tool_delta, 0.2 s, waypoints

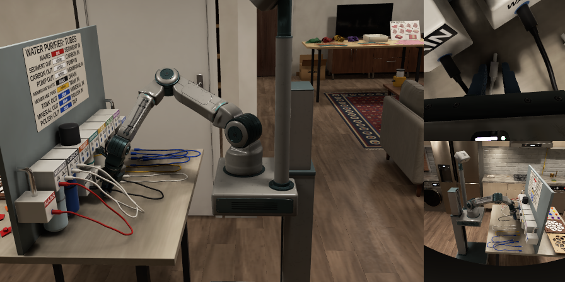R -447 740 1545, -36 91 21, 52 1 86, 24. Base. Camera 768, -1 33 94, 100 4 0

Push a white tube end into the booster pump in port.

R498500506500500501499 B500500500
